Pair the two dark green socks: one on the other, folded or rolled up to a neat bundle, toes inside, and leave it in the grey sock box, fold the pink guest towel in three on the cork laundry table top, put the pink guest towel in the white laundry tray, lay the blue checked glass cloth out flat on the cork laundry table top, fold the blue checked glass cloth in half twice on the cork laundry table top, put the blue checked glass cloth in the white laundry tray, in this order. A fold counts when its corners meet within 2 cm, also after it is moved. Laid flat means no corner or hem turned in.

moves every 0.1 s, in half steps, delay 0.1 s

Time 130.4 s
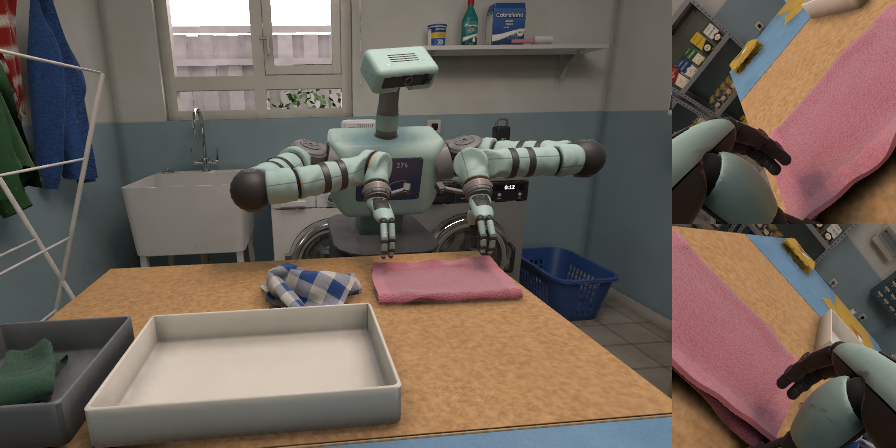C515 R527571462500599489500489401054t513506605i518572605m503573605e455538474 L578572463500599490500510599054t513494605i517428605m504427605e653528502

R499540503 L498538501498498501500
R499538503 L498536501
R499528503 L499528503
R499516503 L499518503
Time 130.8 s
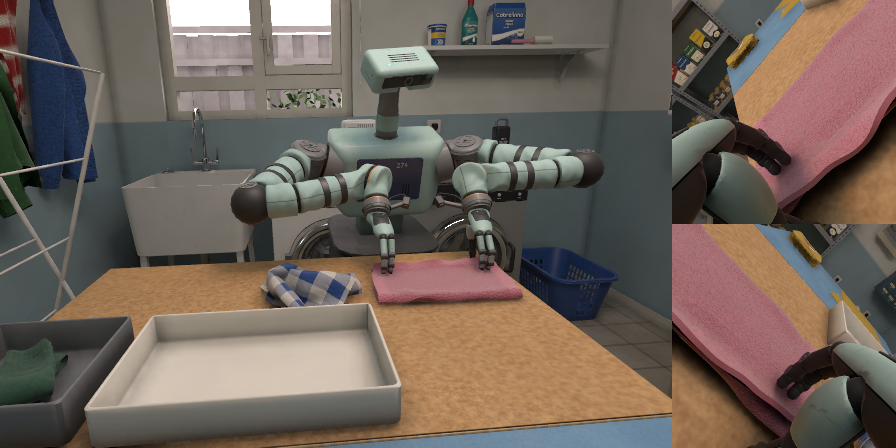C515 R527580462500600490500490400054t513506605i518572605m503573605e454546476 L578580463500599489499511599054t513494605i517428605m504427605e652534501

hold
R501504502
hold
Ri499500501 Lm500501501
Rm501499501 Li501500500
L500504500
R499502503 L500506500
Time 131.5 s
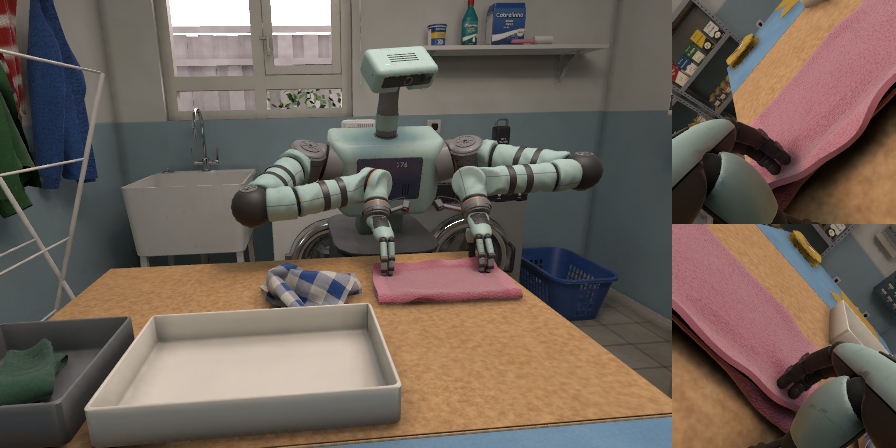C515 R527581463500599489500489401054t513506605i518572606m503573605e454548476 L578581463500599488499512599054t513494605i518427605m503427605e652536502

hold
Lt500499500
Ri500500499m501498500 Li500500501
L499506503
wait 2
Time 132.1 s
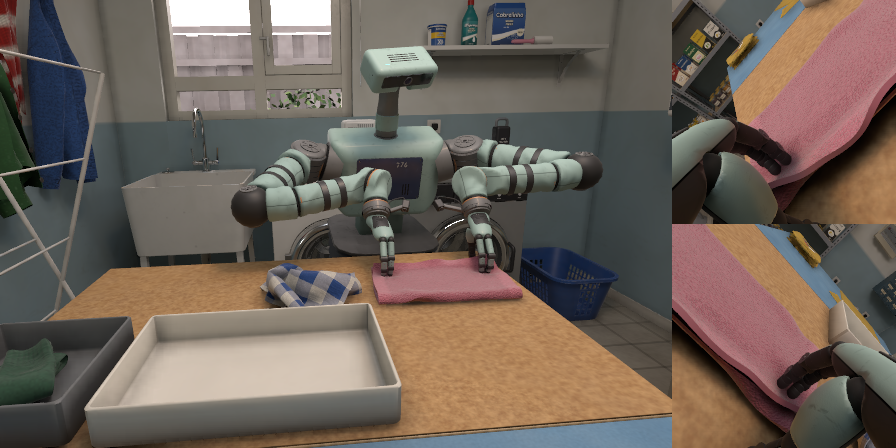C515 R527581463500599489500489401055t513506605i518573605m504573605e454548476 L578581463500599488499512599054t513494604i518428606m503427605e652536502

Li501499500
R501502502500500500500
Ri499499500 L500508500
R501502502500500500500 Lt500499500i501499499
hold
